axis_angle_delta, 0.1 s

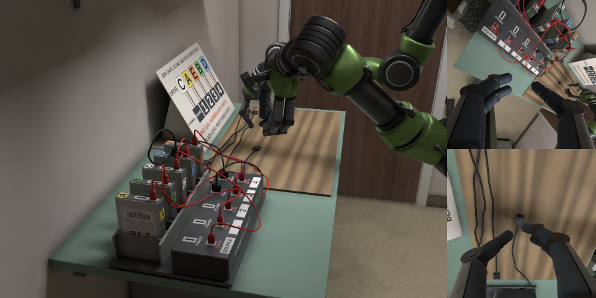R 597 -291 100, -3 -5 -100, -99 -16 4, 20, tips 0 -23 145, 12 8 146, -12 21 147. L 470 222 323, 26 -27 -93, 52 -77 37, 31, tips 0 25 145, 12 -23 147, -12 -23 146. Base. Camera 304 1122 690, 25 -87 -43, -96 -27 -2

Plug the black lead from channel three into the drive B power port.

right position: 0.1 -0.1 -2.0; rotation: -0.01 0.10 -1.00 0.3; thumb: 0.0 0.0 0.0; index: 0.0 0.0 0.0; middle: 0.0 0.0 0.0
left rotation: -0.89 0.45 0.08 0.1; thumb: 0.0 0.0 0.0; index: 0.0 0.0 0.0; middle: 0.0 0.0 0.0
